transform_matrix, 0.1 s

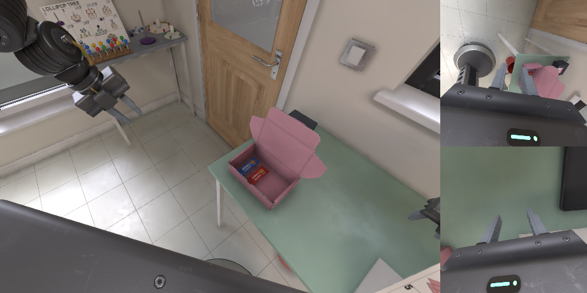R 406 -496 980, 20 -13 -97, -56 -83 0, 54. L 432 348 1169, 25 -27 -93, 71 -61 36, 30. Base. Camera 122 18 1533, 58 15 -80, 25 -97 0
right matrix: 0.805 -0.559 0.200 0.406 -0.543 -0.829 -0.133 -0.496 0.240 -0.002 -0.971 0.980; gripper: 0.054
left matrix: 0.661 0.708 0.249 0.432 0.749 -0.606 -0.266 0.348 -0.037 0.363 -0.931 1.169; gripper: 0.030
base: 0.000 0.000 0.000

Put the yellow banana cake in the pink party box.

right matrix: 0.802 -0.563 0.199 0.371 -0.545 -0.826 -0.141 -0.565 0.244 0.005 -0.970 0.977; gripper: 0.056
left matrix: 0.661 0.708 0.250 0.432 0.750 -0.606 -0.266 0.349 -0.037 0.363 -0.931 1.169
